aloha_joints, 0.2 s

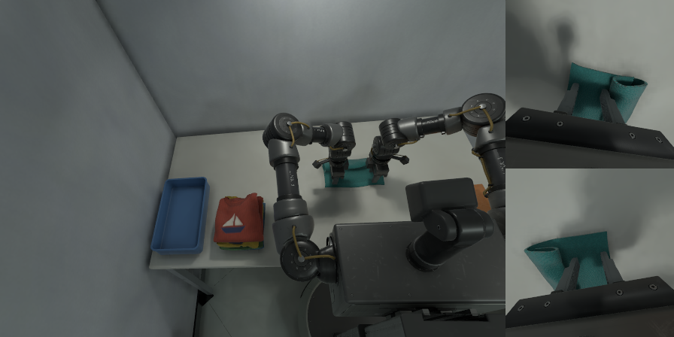R joints 104 7 -119 99 -61 9 92, 500 -78 22, 0 0 -100, -100 2 0, 40. L joints 103 9 -118 99 -62 9 88, 502 83 21, 0 0 -100, 100 -2 0, 41. Torso joints 634. Base. Camera -127 278 1074, 55 13 -83, 1 -99 -14
[1.790, 0.150, -2.055, 1.726, -1.089, 0.148, 1.538, 0.37, 1.808, 0.129, -2.081, 1.736, -1.063, 0.154, 1.607, 0.37, 0.634, 0.000, 0.000, 0.000]

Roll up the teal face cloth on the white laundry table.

[1.789, 0.150, -2.056, 1.726, -1.089, 0.147, 1.539, 0.37, 1.806, 0.129, -2.081, 1.737, -1.062, 0.151, 1.608, 0.37, 0.634, 0.000, 0.000, 0.000]
